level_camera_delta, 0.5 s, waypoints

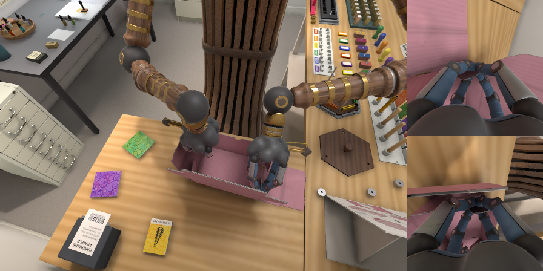R -37 671 370, 4 99 16, 89 -10 44, 1, tips 0 -10 177, 10 -1 178, -1 11 178, -11 1 177. L 149 667 207, -14 72 -68, 59 -49 -64, 2, tips 0 10 178, 10 1 177, 0 -11 177, -12 0 177. Base. Camera 728, -5 85 53, 100 5 0

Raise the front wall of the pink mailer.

R495522485504501497499t500529477i456500461m501457463r541499464 L500501500500500500498t497466472i460496466m514533474r537516468 B500500500
